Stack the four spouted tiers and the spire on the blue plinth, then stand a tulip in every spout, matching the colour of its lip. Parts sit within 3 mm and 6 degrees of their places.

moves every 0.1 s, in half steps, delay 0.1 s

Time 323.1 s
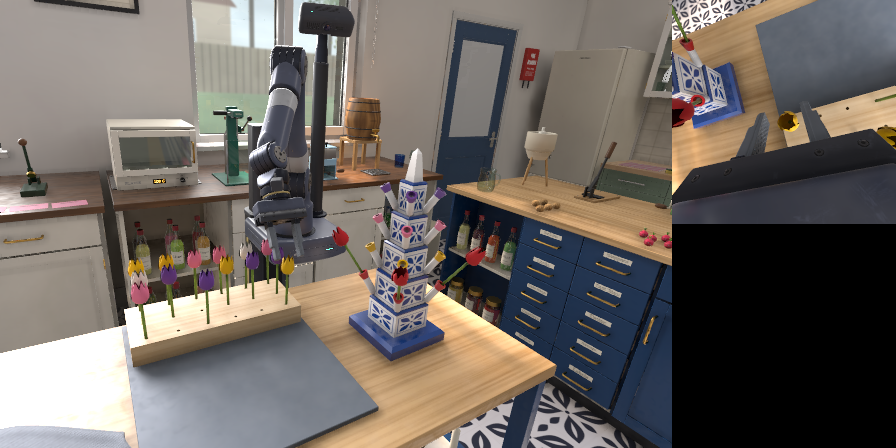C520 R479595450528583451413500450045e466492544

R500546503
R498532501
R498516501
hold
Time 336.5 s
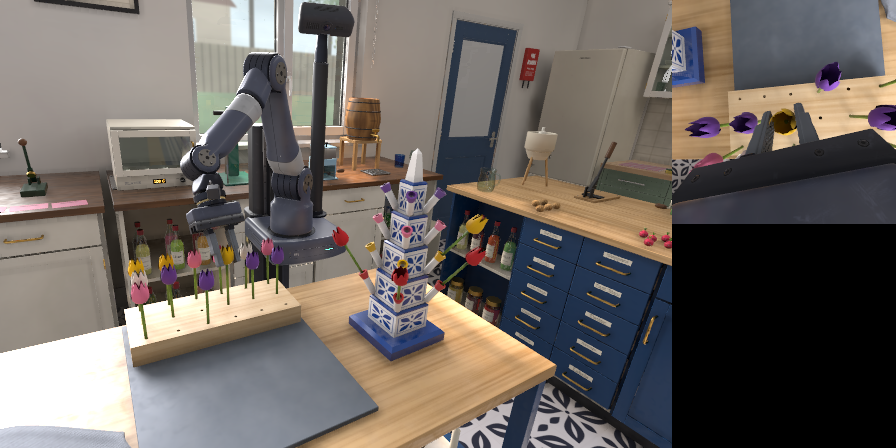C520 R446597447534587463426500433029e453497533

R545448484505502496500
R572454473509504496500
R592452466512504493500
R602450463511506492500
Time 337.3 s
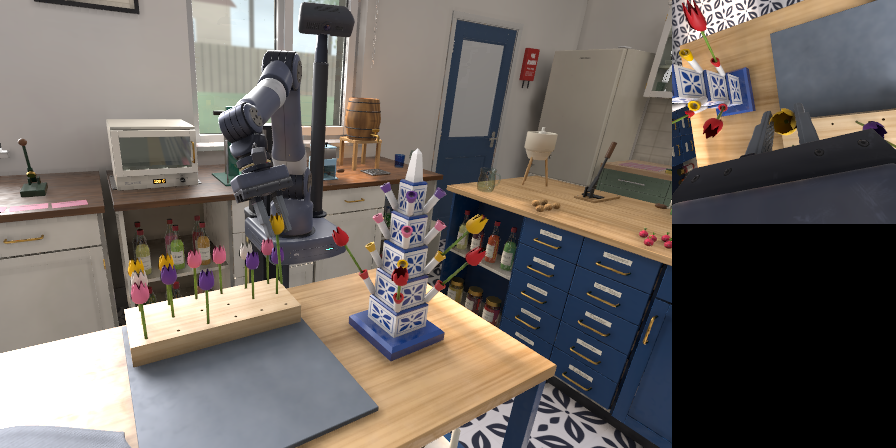C520 R478574435537588472422514439029e464496532

R604456462513504490500
R605456464511506492500
R607456462512506493500
R606456461512506493500
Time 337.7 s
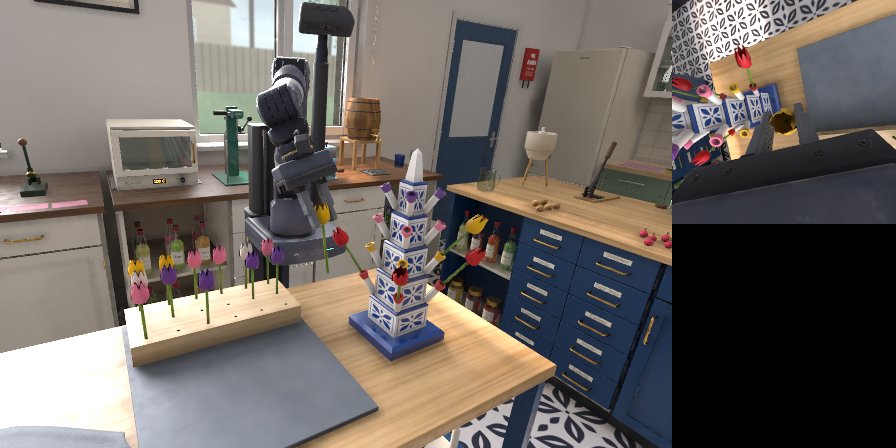C520 R501564427541589479420524444029e471500523

R601458462512506493500
R593462468511504492500
R581468472510504493500
R557484482506502495500
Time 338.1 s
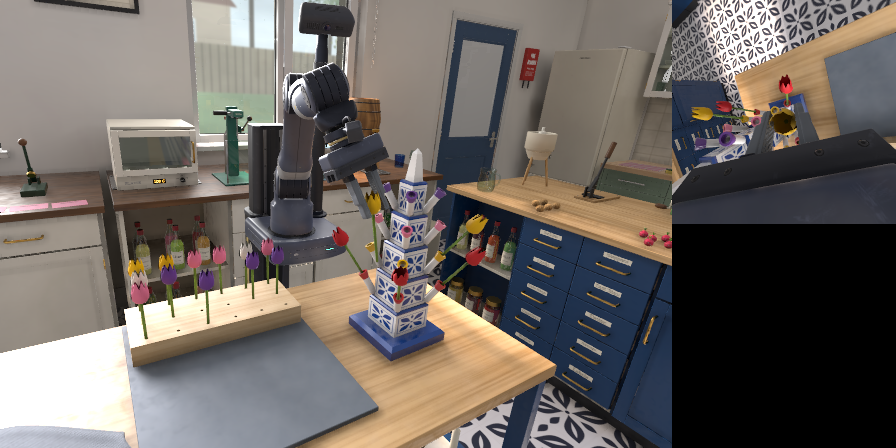C520 R524555419544589486419533451029e480511510

R532502493503502498500
R514504499
hold
hold
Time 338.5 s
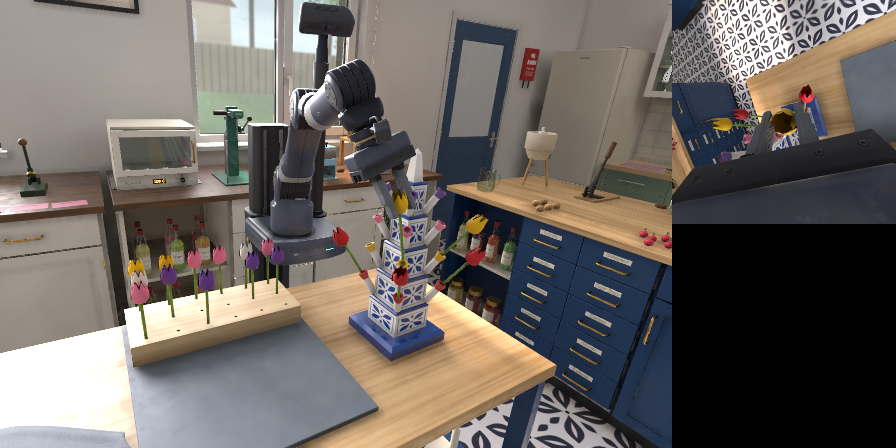C520 R533554416546588488419536453029e485518504

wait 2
R497498502
R495496504
R495496504
hold
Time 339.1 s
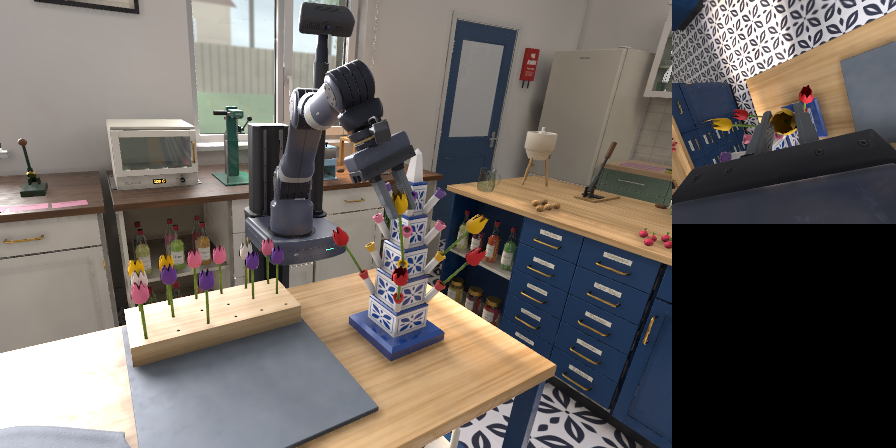C520 R532554416546588488419536453029e484517504

hold
R499506506496500498500
R500514513493502498500
R500518517497502500500
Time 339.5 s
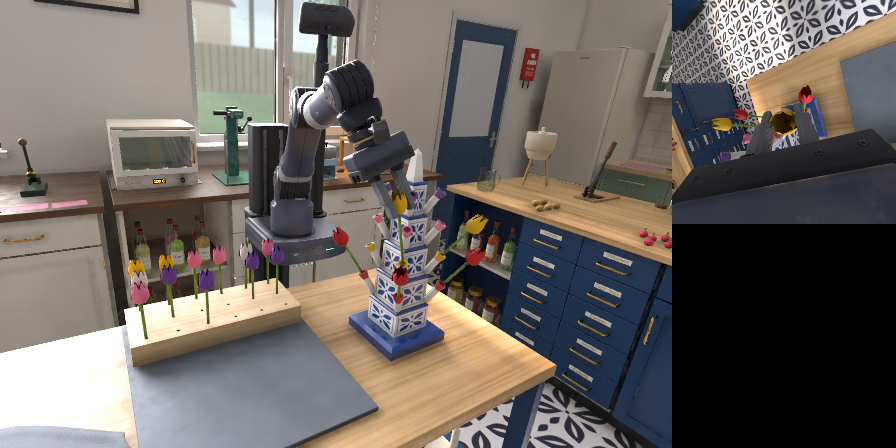C520 R532555416546588487419536453029e484516505

R505522514502498503500
R509532506511496504500
R512538503515494506500
R512538503515494506500
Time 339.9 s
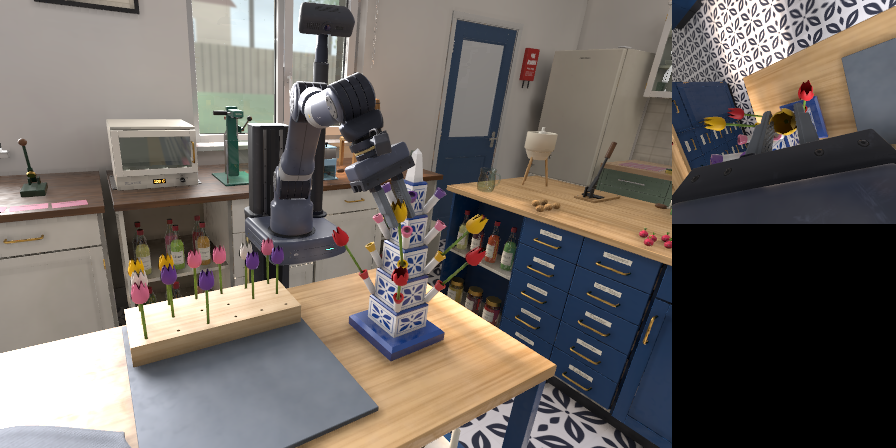C520 R534560419545589489419536453029e485515507

R511532504514494505500
R506524505510496503500
R504516505507498502500
hold
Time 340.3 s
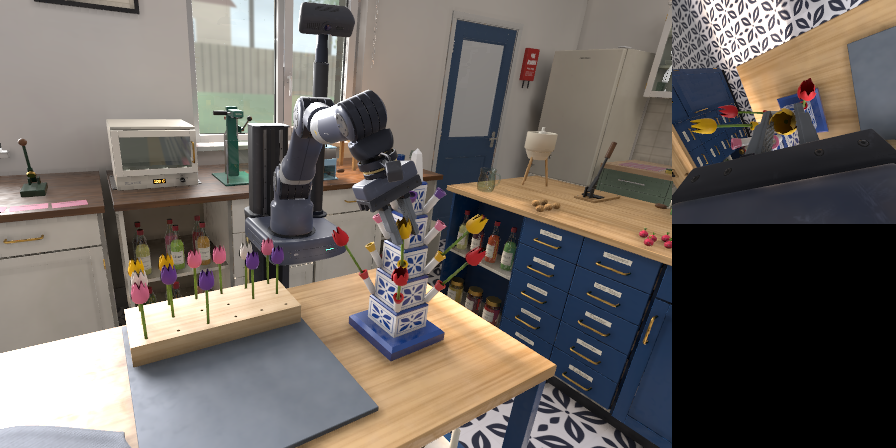C520 R536568419542591500420537454029e488523500

hold
R498498501
hold
R498500501500500500523
hold
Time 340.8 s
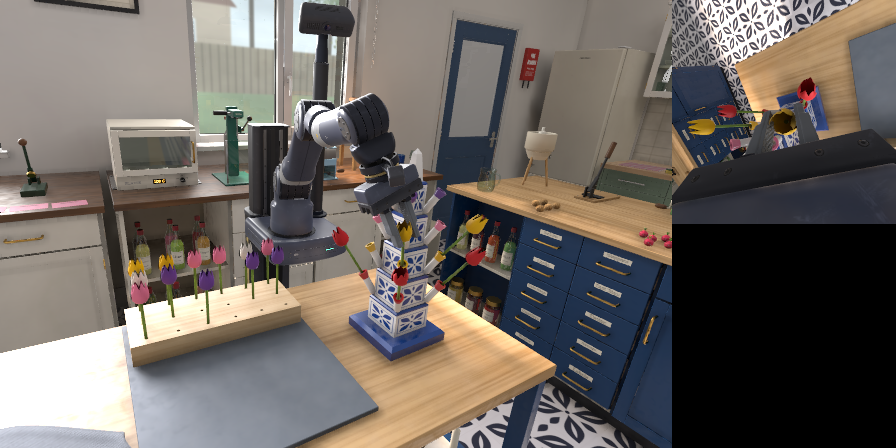C520 R536568419541591502420537454029e488524499

hold
hold
hold
hold
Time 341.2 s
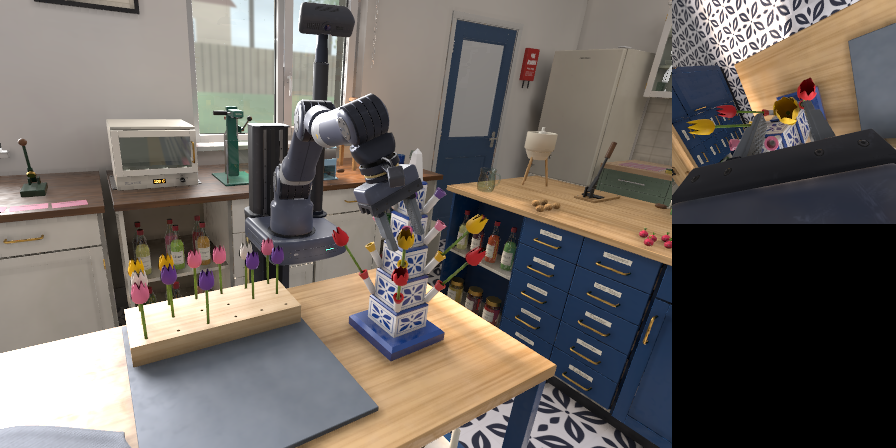C520 R536569419541591502419537454052e488524499

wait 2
R491480502
R481460502
R476450501
R471450502
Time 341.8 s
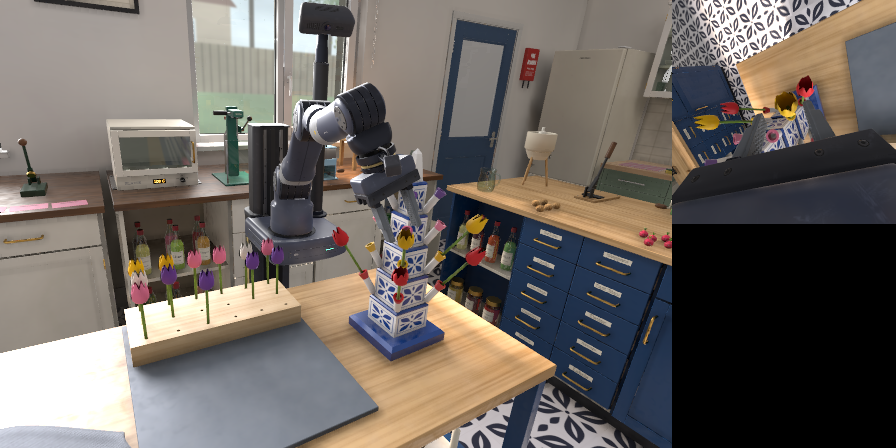C520 R534563419541591501419537454052e487524499

R458468507501502502500
R438490514504506505500
R414510522504510509500
R399522526506514511500
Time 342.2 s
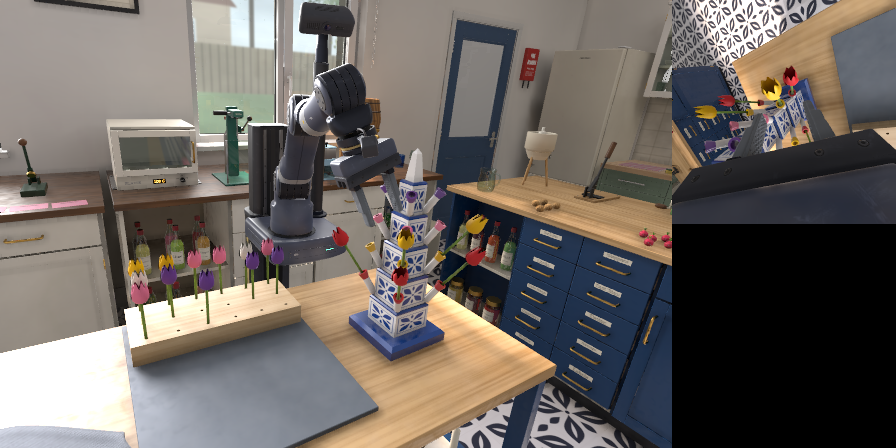C520 R523558421539592502417536457052e483521500

R387528530506514511500
R384530529504516512493
R386530528505516514500
R384530529505516514500
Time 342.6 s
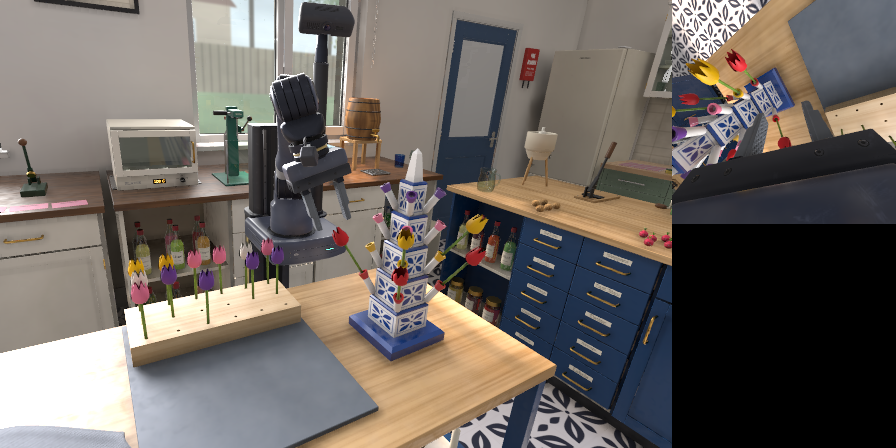C520 R499565426531595501410530468045e474510509

R383528528504514512500
R383528528502514513500
R383530528504516515500
R388530527502516513500
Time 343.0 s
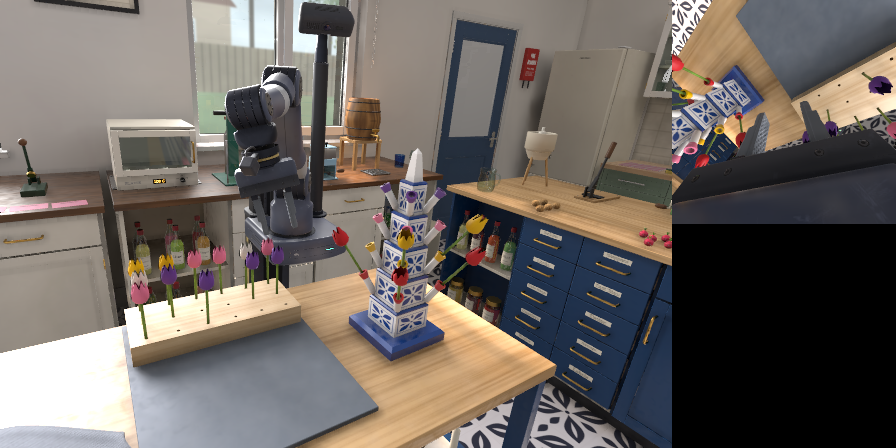C520 R473571432523597501405522480045e466506515

R388530527502516513500
R386530528502516513500
R389530528502516513500
R386532528502516513500
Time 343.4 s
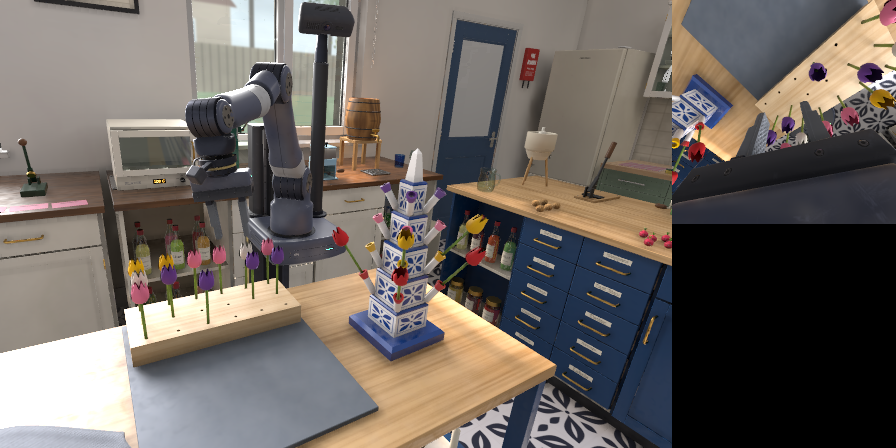C520 R448578438514599500401514492045e458504519

R386530528501516512500
R389530526501516512500
R396530525501514512500
R408530521500512510500
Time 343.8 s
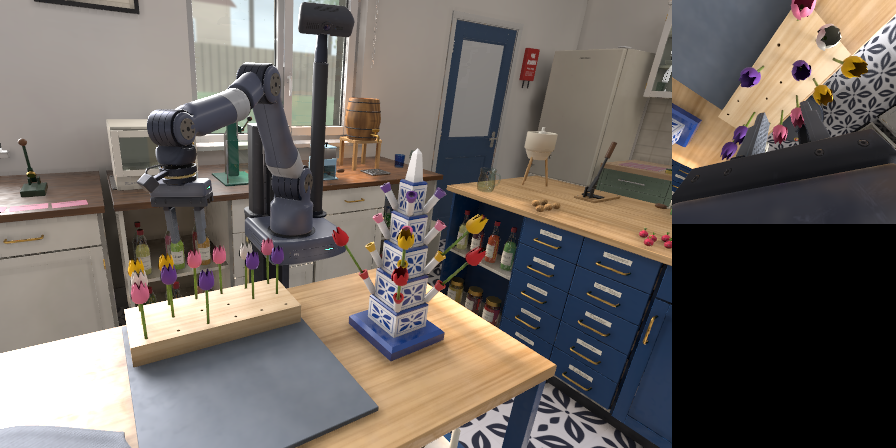C520 R423585443505600501400505504045e450504520

R436528515499510508500
R464526509499506506500
R486516505
hold
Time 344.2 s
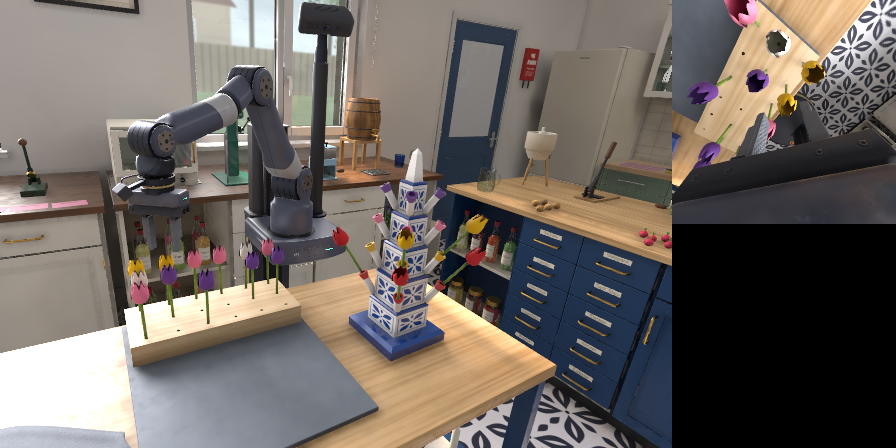C520 R411592446501600500401501510045e445506519

R501498502
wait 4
R503498500
hold
hold
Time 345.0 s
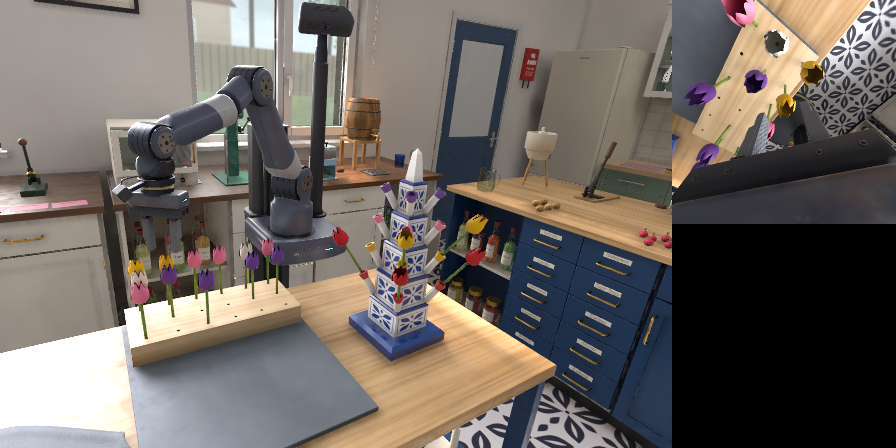C520 R411592446500600500401500510045e445506519

hold
R501514504
R500530507
R499546506
R500554503
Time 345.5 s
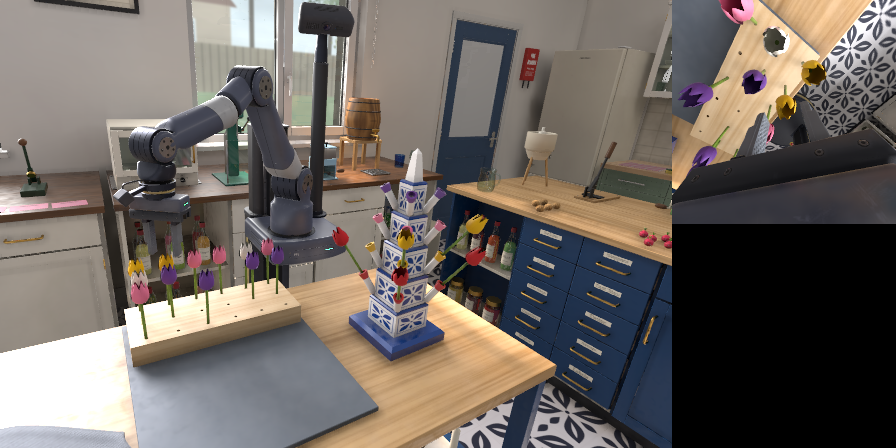C520 R411595446500600500401500510045e445507519

R501546502
R501532502
R501514502
hold
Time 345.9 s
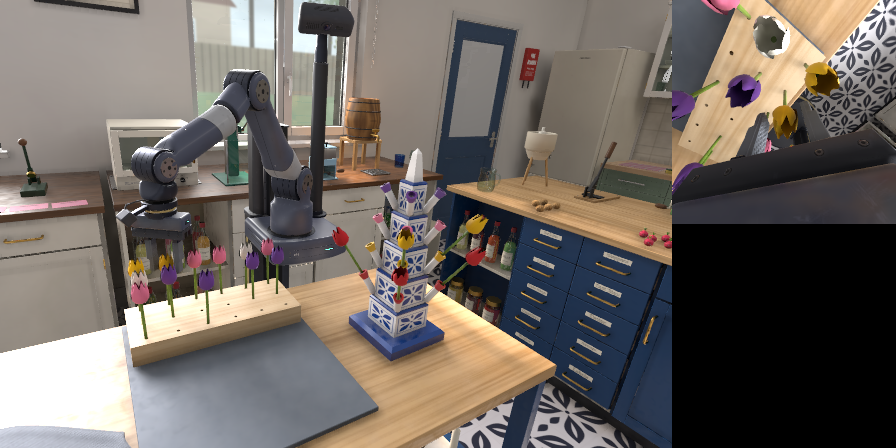C520 R411605446500600500401500510045e443509516

hold
R501500502500500500483
hold
hold
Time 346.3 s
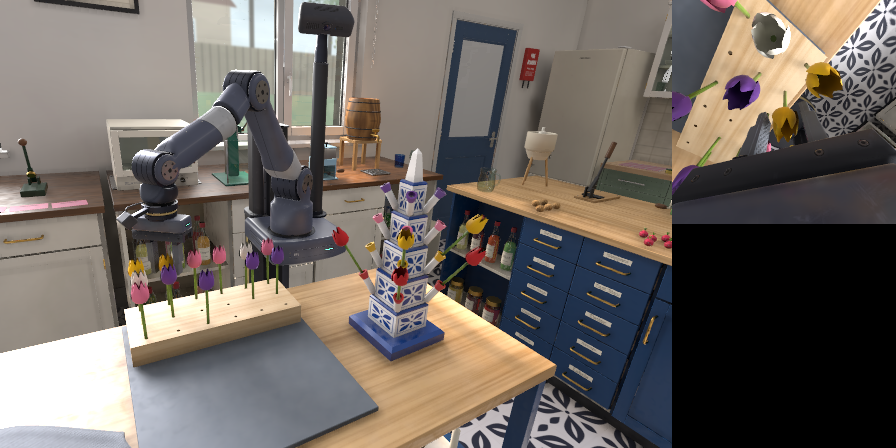C520 R411605447500600500401500510037e443509516

R500498503
hold
hold
hold
R500478500
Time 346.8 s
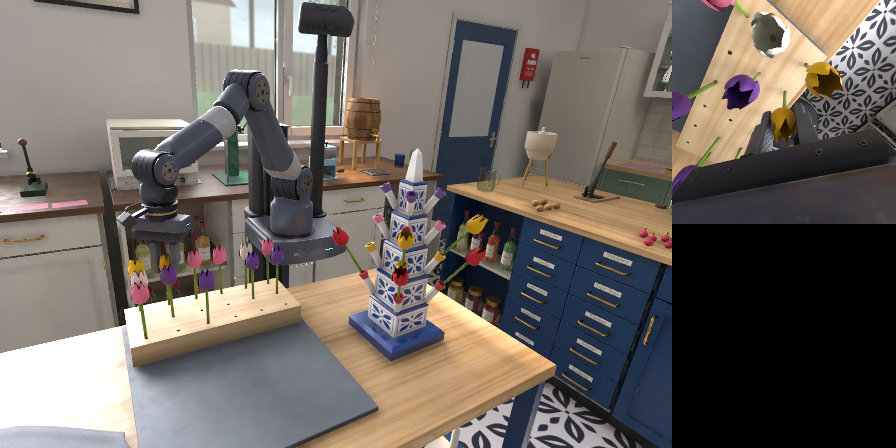C520 R411605447500600500401500510029e443509516

R500454500
R503436500
R507428500498500501500
R529432496496500501500
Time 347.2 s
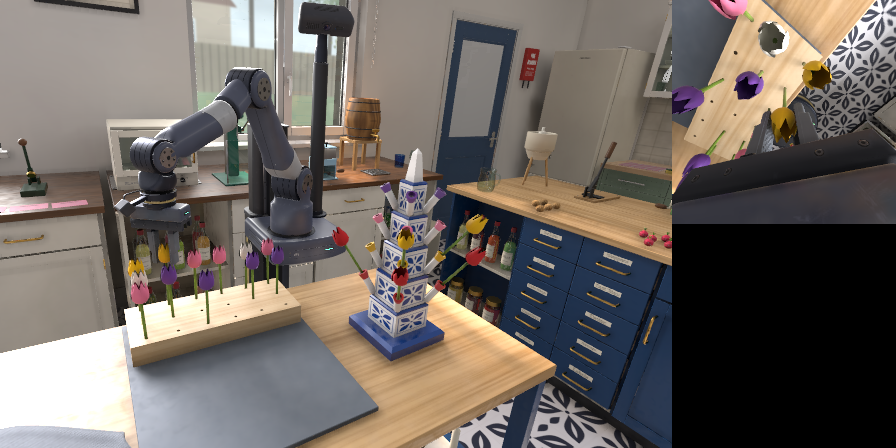C520 R411597446500600500401500510029e444507518

R557440492490500500500
R586446491487498500500
R601450494486498501500
R610454503484498502500
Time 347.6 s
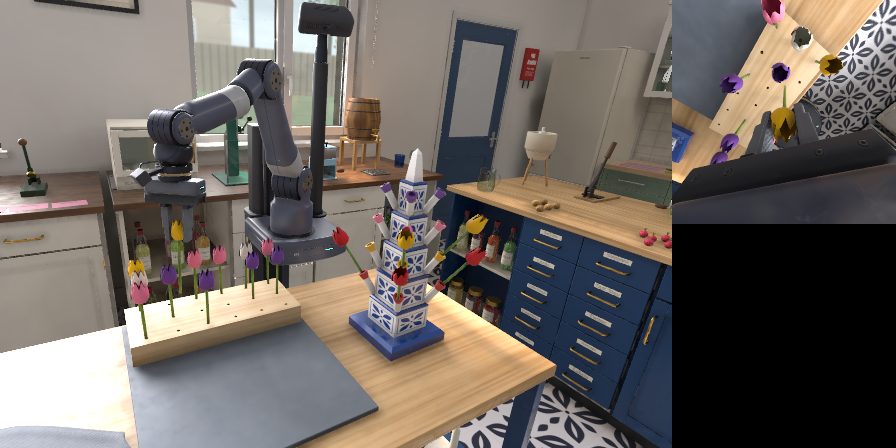C520 R423583445500600493400501510029e451501525

R614458512484498502500
R612462526486500501500
R610466537487500502500
R605472546490498503500
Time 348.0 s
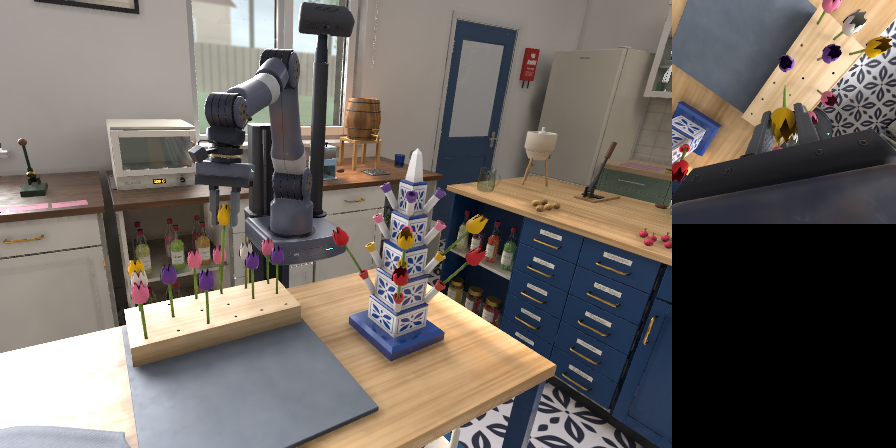C520 R447574447498598482400500509029e462494538

R604474552491498502500
R605476556492498503500
R603478558495498504500
R600482557498498504500
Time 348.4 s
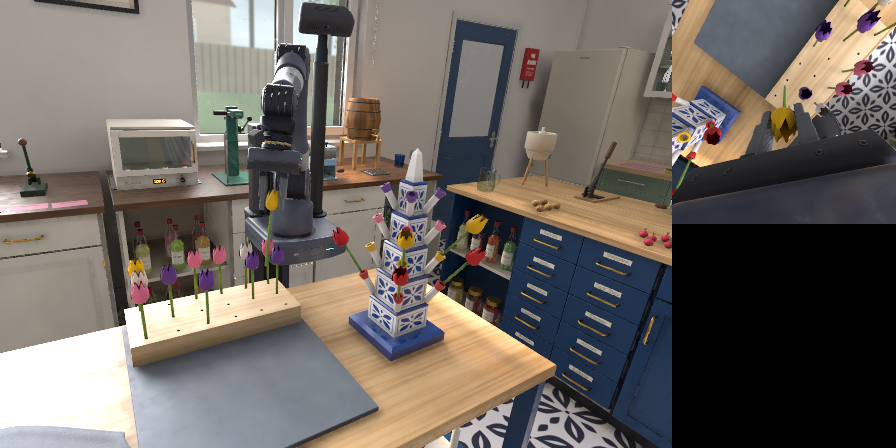C520 R471568458495596474400497508029e468489555

R600484557498498504500
R604482555495498504500
R604482552494500502500
R609482548492498503500
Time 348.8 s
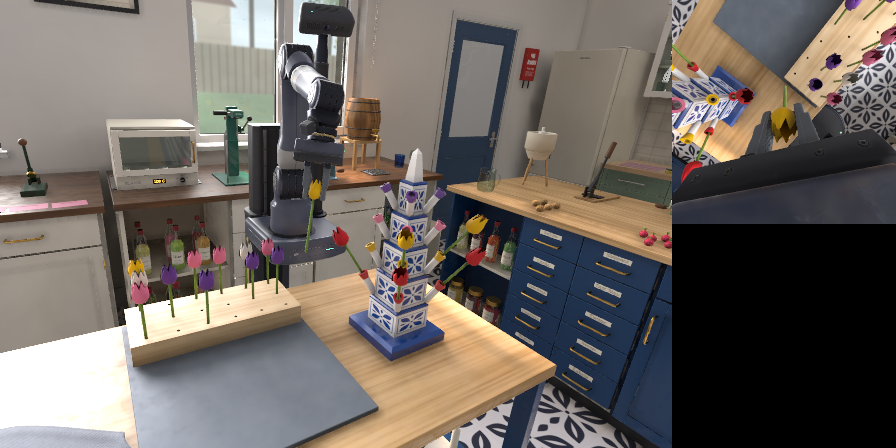C520 R493564470492595471400494507029e469488565

R610482543491498504500
R612480536490498503500
R614478532488498501500
R612478529487498502500
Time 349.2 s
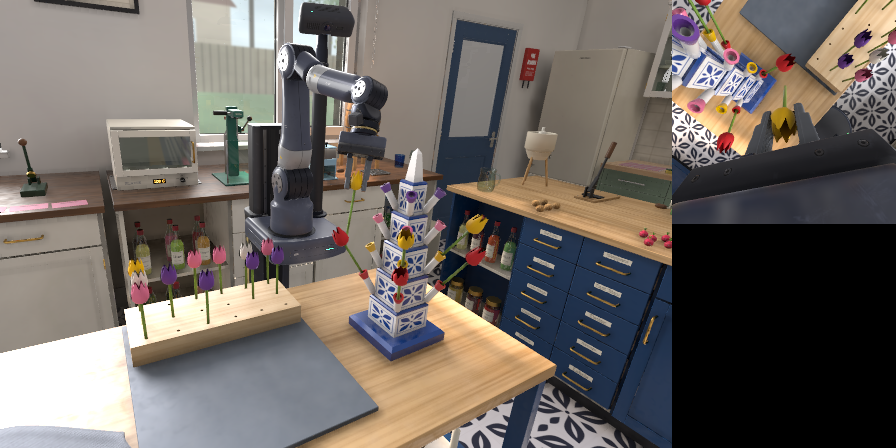C520 R518560480490592463401491507029e470488565

R612478526485498504500
R604480519485498504500
R591486514487498502500
R564498505490498500500
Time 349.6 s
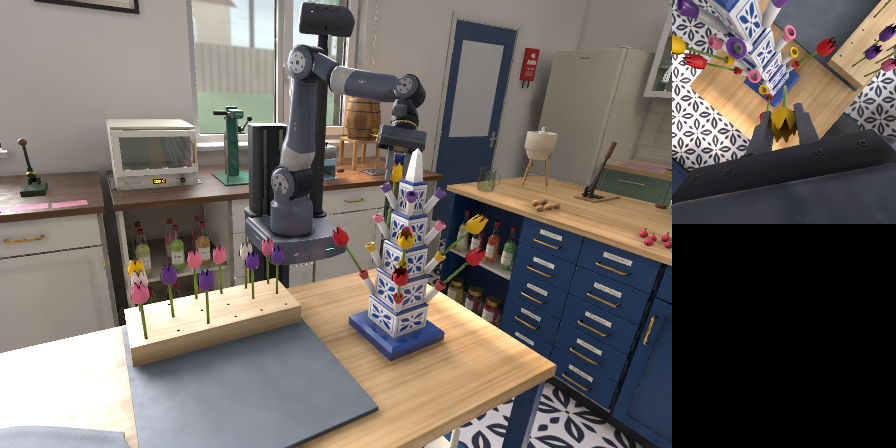C520 R542555486487587453401489507029e480490560

R536506498494498499500
R512506496
hold
R497498500
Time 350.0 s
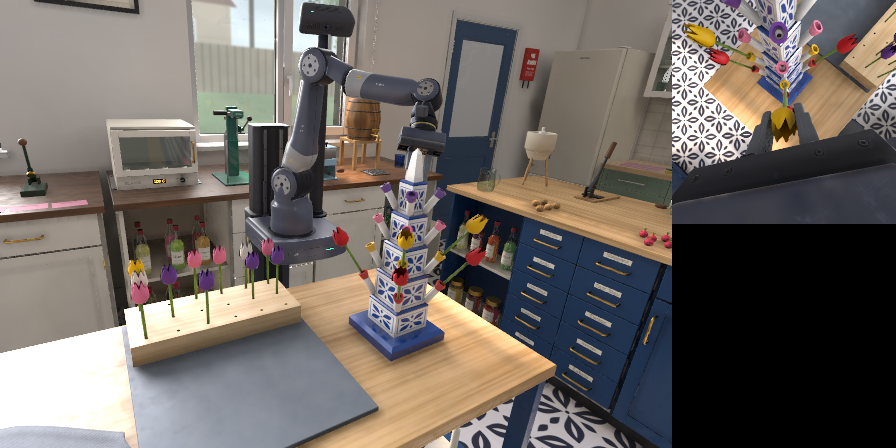C520 R552556487488585449401489506029e486491558

hold
R497500500
R496506498500498497500
R496510495502498496500
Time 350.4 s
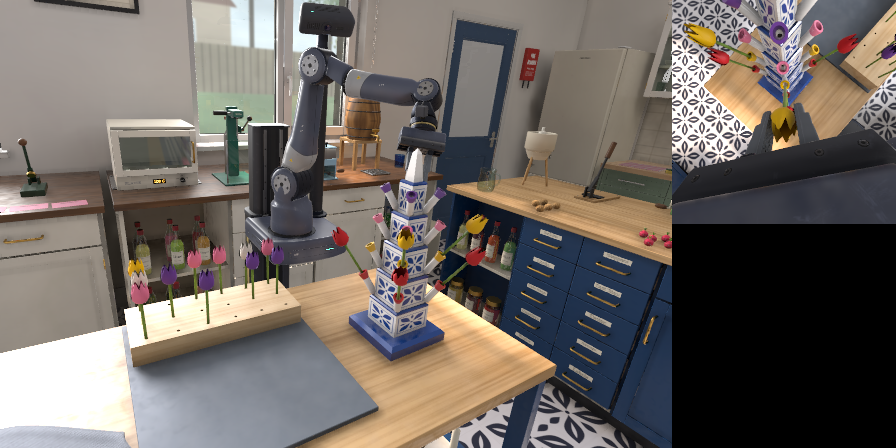C520 R552556487488585449401489506029e486491558

R494516489
R494522485
R494528482
R494530482
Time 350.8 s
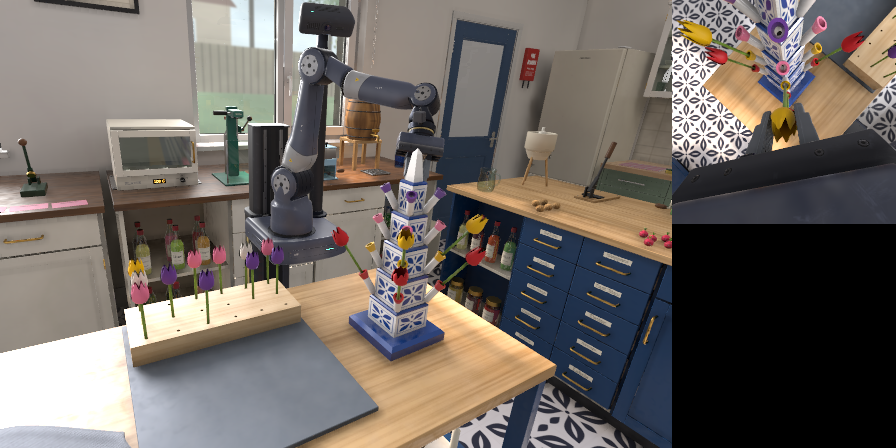C520 R551560484490586449401491505029e486491557

R494530482
R494526485
R494518489
R497512492
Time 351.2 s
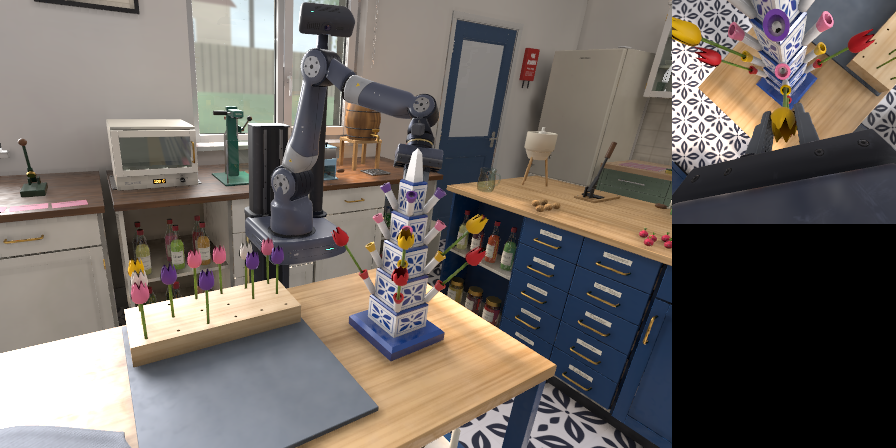C520 R551566481490586449401491505029e488492555

R496506495
hold
hold
hold
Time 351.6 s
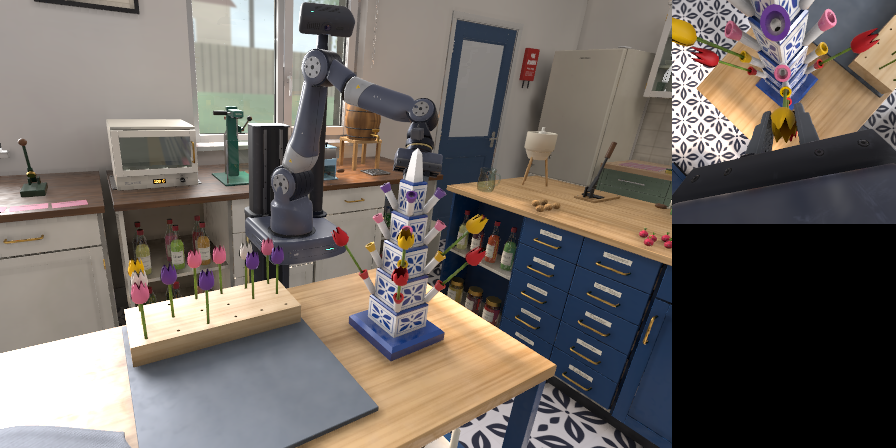C520 R550568479490586449401491505029e489492554

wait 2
R496500501
R494500499
hold
R497498500
hold
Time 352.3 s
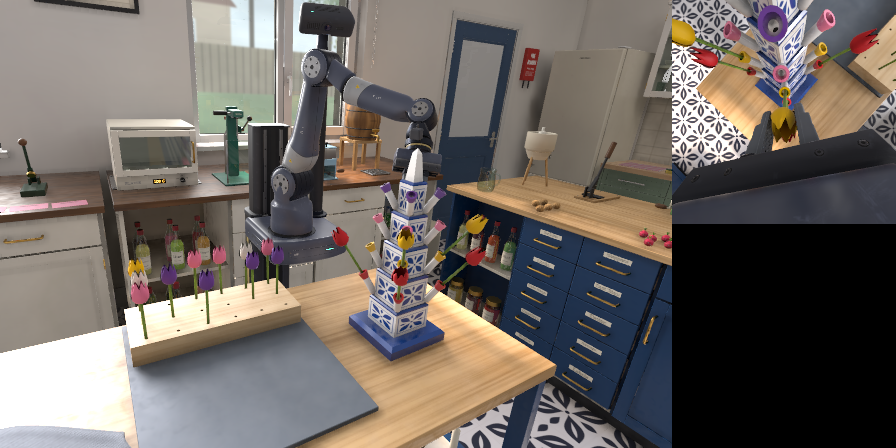C520 R550568479490586449401491505029e489492554

R498498501499500498523
hold
R497500500500500500500
R497500500
hold
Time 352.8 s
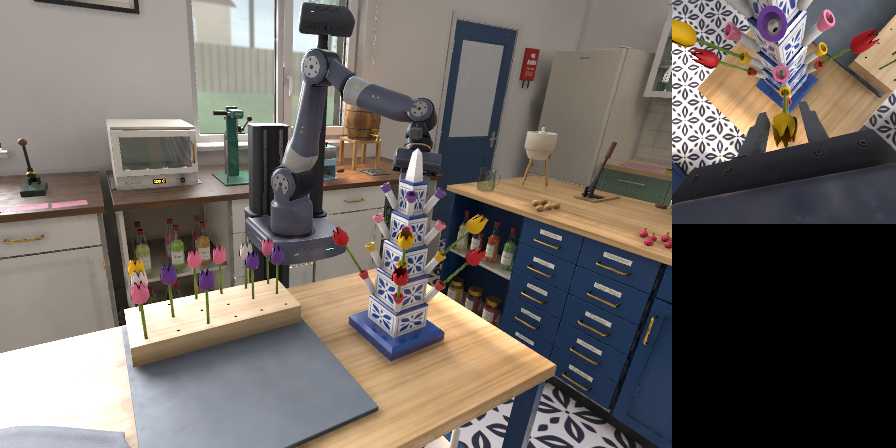C520 R550568479490585449400491505047e488492555

hold
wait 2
R501482512
R504464525
R502452533
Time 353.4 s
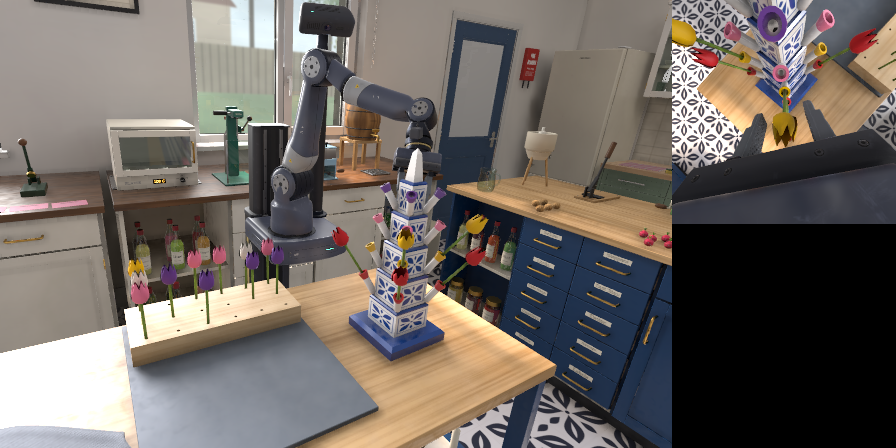C520 R550567480490586449401491505052e488492555

R498450534502500499500
R475456524504498499500
R447464510507494500500
R417476492510492500500
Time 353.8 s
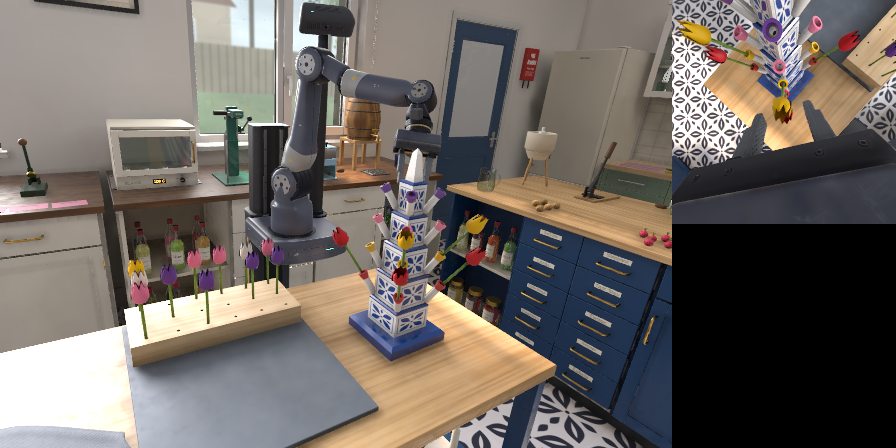C520 R549557487491586450400492504052e483490559

R396486481513490500500
R387498472516490501500
R383506468514490502500
R385518464512490503500
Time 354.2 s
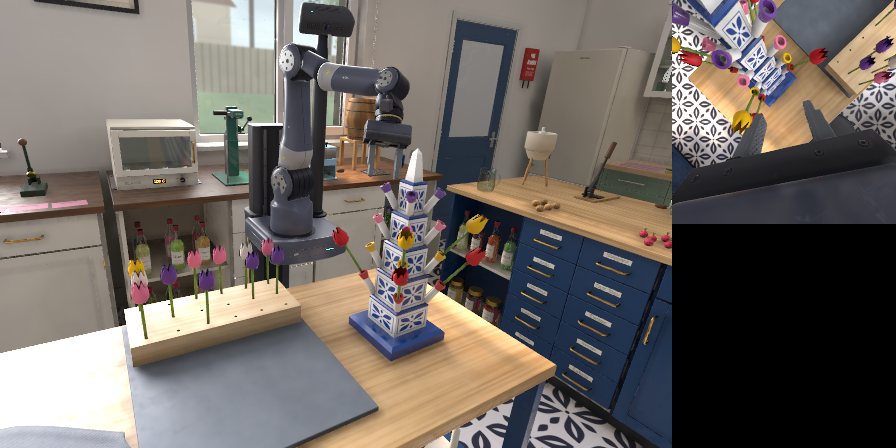C520 R528553483494591458400492496052e471488566

R387526462512490503493
R391530462512490503500
R391534462512490503500
R391534462511490504500
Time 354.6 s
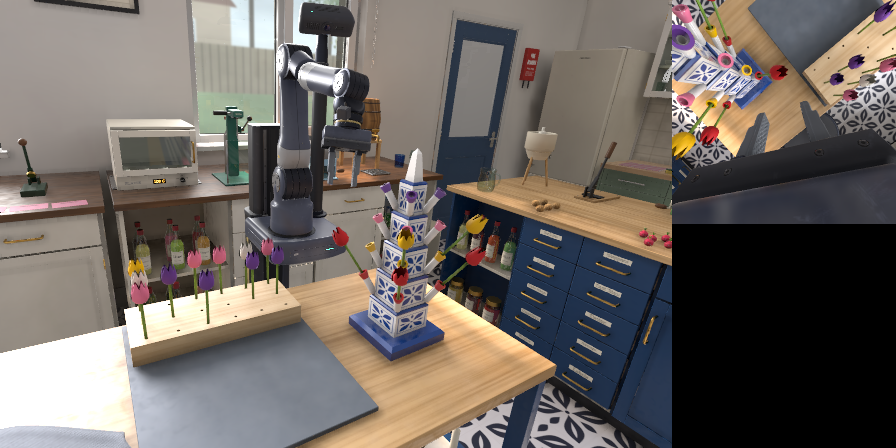C520 R503558475496594467401491487045e467488569

R390532460511490504500
R390530460511490502500
R390530460511490502500
R390530460510490503500
